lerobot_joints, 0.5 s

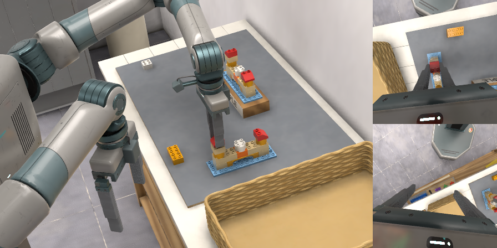R joints 114 39 -87 115 -65 98 -102, 494 -169 1039, 0 0 -100, 0 100 0, 128. L joints 108 48 -111 112 99 -78 94, 562 267 856, 0 0 -100, -56 83 0, 30. Torso joints 578. Base. Camera 967 -985 1931, -29 74 -61, 96 27 -13
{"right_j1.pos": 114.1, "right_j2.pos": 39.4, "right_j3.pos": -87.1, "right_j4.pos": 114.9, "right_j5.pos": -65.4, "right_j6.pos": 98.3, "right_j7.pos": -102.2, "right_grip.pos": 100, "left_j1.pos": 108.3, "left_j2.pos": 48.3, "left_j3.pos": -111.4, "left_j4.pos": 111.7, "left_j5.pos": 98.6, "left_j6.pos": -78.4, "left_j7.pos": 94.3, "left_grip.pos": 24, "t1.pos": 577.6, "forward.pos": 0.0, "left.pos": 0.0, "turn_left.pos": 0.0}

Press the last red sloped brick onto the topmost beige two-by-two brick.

{"right_j1.pos": 113.9, "right_j2.pos": 39.3, "right_j3.pos": -87.2, "right_j4.pos": 114.6, "right_j5.pos": -65.5, "right_j6.pos": 98.3, "right_j7.pos": -102.4, "right_grip.pos": 100, "left_j1.pos": 106.7, "left_j2.pos": 48.1, "left_j3.pos": -111.8, "left_j4.pos": 111.5, "left_j5.pos": 97.2, "left_j6.pos": -77.3, "left_j7.pos": 94.4, "left_grip.pos": 0, "t1.pos": 577.3, "forward.pos": 0.0, "left.pos": 0.0, "turn_left.pos": 0.0}
